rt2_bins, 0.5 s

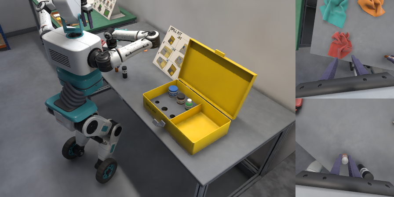R 312 -68 52, 13 3 -99, 25 -97 0, 24. L 405 266 229, 9 0 -100, -1 -100 0, 56. Base. Camera -745 -1102 994, 62 44 -65, 58 -82 -1

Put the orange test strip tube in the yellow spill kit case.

0 132 125 156 128 128 128 219 128 128 128 128 128 128 143 128 128 128
